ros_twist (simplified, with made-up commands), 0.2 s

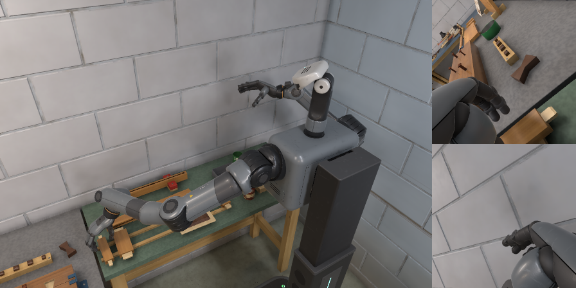R 523 -59 487, 11 92 -37, 95 2 32, 96, tips 17 -13 122, 29 106 123, 6 107 125, -18 107 121. L 409 714 68, -9 0 -100, 2 -100 0, 53, tips 17 -12 124, 27 -81 125, 6 -82 125, -16 -82 121. Base. Camera -589 747 1180, 71 -41 -58, -50 -87 0

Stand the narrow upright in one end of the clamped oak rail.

right_twist: {linear: {x: 0.000, y: 0.000, z: 0.000}, angular: {x: 0.00, y: 0.00, z: 0.00}}
right_gripper: {position: 0.096}
right_thumb: {thumb_x: 0.000, thumb_y: 0.000, thumb_z: 0.000}
right_index: {index_x: 0.000, index_y: 0.000, index_z: 0.000}
right_middle: {middle_x: 0.000, middle_y: 0.000, middle_z: 0.000}
right_ring: {ring_x: 0.000, ring_y: 0.000, ring_z: 0.000}
left_twist: {linear: {x: -0.004, y: 0.002, z: -0.031}, angular: {x: 0.00, y: 0.00, z: 0.00}}
left_gripper: {position: 0.053}
left_thumb: {thumb_x: 0.000, thumb_y: 0.000, thumb_z: 0.000}
left_index: {index_x: 0.000, index_y: 0.000, index_z: 0.000}
left_middle: {middle_x: 0.000, middle_y: 0.000, middle_z: 0.000}
left_ring: {ring_x: 0.000, ring_y: 0.000, ring_z: 0.000}
cmd_vel: {linear: {x: 0.000, y: 0.000}, angular: {z: 0.00}}
